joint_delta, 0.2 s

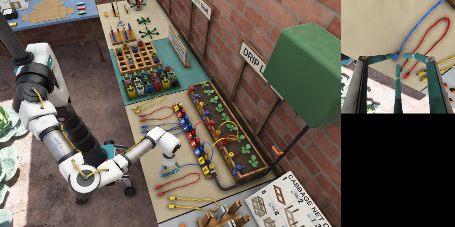R joints 55 59 -74 99 71 -81 117, 521 -384 51, -6 -2 -100, 21 -98 0, 33, tips 0 -23 199, 20 11 199, -20 11 199. Torso joints 426. Base. Camera 469 -840 1156, 10 61 -79, 98 -18 -1

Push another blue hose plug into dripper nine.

R491498498493494514497501t500500500i500500500m500500500 B500500500
